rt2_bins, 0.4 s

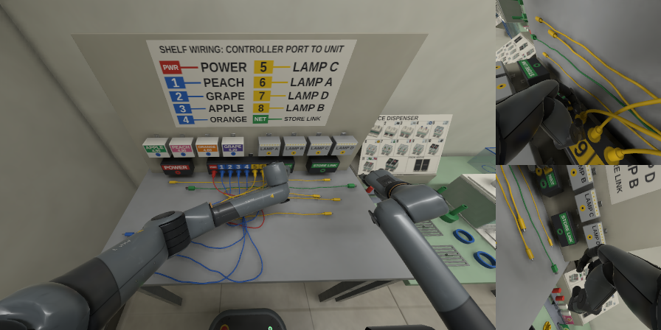R 478 -464 143, 27 -53 -81, 96 22 18, 16, tips 17 24 107, 26 68 109, 6 44 75, -13 41 67. L 652 -128 59, 77 34 -54, -13 91 39, 0, tips 16 -31 109, 24 -51 105, 6 -45 63, -14 -43 56. Base. Camera 128 -1 617, 72 -2 -70, -3 -100 0

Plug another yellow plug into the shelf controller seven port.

0 128 128 128 128 128 128 213 128 128 128 128 128 128 128 128 128 128 128 128 128 128 128 128 127 128 255 128 127 129 128 130 128 128 128 128 128 128 128 128 128 128
